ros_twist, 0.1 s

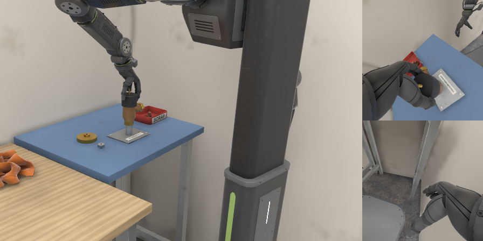R 106 -243 635, -7 36 -93, 98 -15 -13, 81, tips 13 -10 103, 18 89 104, 3 90 105, -11 90 102, -24 88 86. L 433 79 975, -6 26 -96, -21 94 26, 57, tips 14 -5 104, 20 -74 105, 5 -74 106, -8 -34 55, -18 -33 50. Base. Camera -701 929 1402, 67 -66 -34, -69 -72 6

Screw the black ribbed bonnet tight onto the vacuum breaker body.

right_twist: {linear: {x: 0.000, y: 0.000, z: 0.000}, angular: {x: 0.00, y: 0.00, z: 0.00}}
right_gripper: {position: 0.081}
right_thumb: {thumb_x: 0.000, thumb_y: 0.000, thumb_z: 0.000}
right_index: {index_x: 0.000, index_y: 0.000, index_z: 0.000}
right_middle: {middle_x: 0.000, middle_y: 0.000, middle_z: 0.000}
right_ring: {ring_x: 0.000, ring_y: 0.000, ring_z: 0.000}
right_little: {little_x: 0.000, little_y: 0.000, little_z: 0.000}
left_twist: {linear: {x: 0.000, y: 0.000, z: 0.000}, angular: {x: 0.01, y: 0.00, z: -1.93}}
left_gripper: {position: 0.040}
left_thumb: {thumb_x: 0.000, thumb_y: -0.093, thumb_z: -0.020}
left_index: {index_x: -0.010, index_y: 0.048, index_z: 0.000}
left_middle: {middle_x: 0.000, middle_y: 0.047, middle_z: -0.010}
left_ring: {ring_x: 0.000, ring_y: 0.000, ring_z: 0.000}
left_little: {little_x: 0.000, little_y: 0.000, little_z: 0.000}
cmd_vel: {linear: {x: 0.000, y: 0.000}, angular: {z: 0.00}}
